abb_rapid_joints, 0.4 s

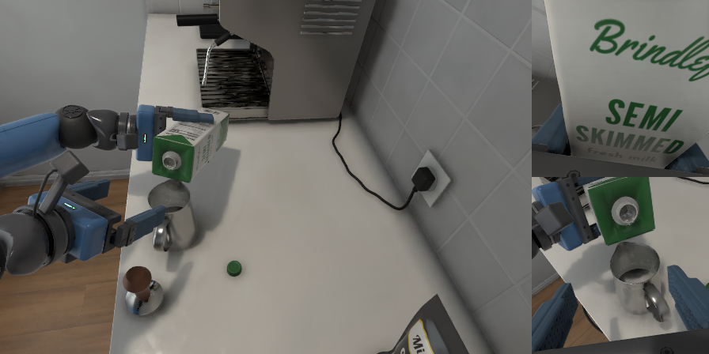R joints -34 4 106 -11 -54 -168, 563 72 154, 77 34 -54, 40 -92 0, 94. L joints 6 22 62 82 -37 23, 751 152 130, 84 -51 -17, -31 -21 -93, 70. Torso joints 818. Camera 486 -270 565, 50 46 -73, 75 -65 10
T_ROB_R: MoveAbsJ [-34.4,4.5,106.0,-11.2,-54.0,-167.6], vmax, fine, tool0;
T_ROB_R: g_MoveTo 94.0;
T_ROB_L: MoveAbsJ [6.0,22.5,61.8,81.8,-37.2,22.9], vmax, fine, tool0;
T_ROB_L: g_MoveTo 70.5;
Set_torso [817.5];

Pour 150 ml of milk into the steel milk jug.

T_ROB_R: MoveAbsJ [-34.4,4.4,106.1,-11.2,-54.0,-167.6], vmax, fine, tool0;
T_ROB_L: MoveAbsJ [6.0,22.4,62.0,81.8,-37.2,22.8], vmax, fine, tool0;
T_ROB_L: g_MoveTo 66.9;
